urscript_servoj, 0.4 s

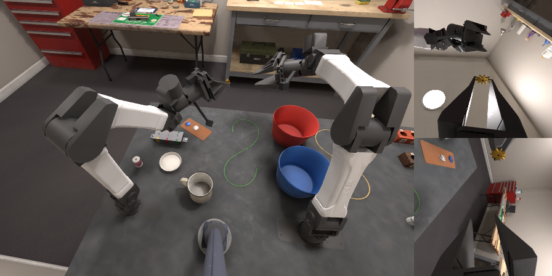R joints 6 27 71 36 33 48, 512 -95 242, 30 87 -39, 9 38 92, 42. L joints 26 1 136 -62 68 24, 439 21 253, 63 -73 25, 77 56 -30, 28. Camera -86 10 637, 60 8 -80, 14 -99 0
servoj([0.0979, 0.4766, 1.2459, 0.6365, 0.5806, 0.8357]) # right
rq_move(112) # right
servoj([0.4618, 0.0155, 2.3693, -1.0840, 1.1876, 0.4202]) # left
rq_move(161) # left

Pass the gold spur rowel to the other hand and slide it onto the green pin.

servoj([0.1217, 0.5208, 1.2423, 0.4760, 0.3581, 1.0416]) # right
servoj([0.4584, 0.1134, 2.3328, -1.3016, 1.1470, 0.4645]) # left
rq_move(169) # left
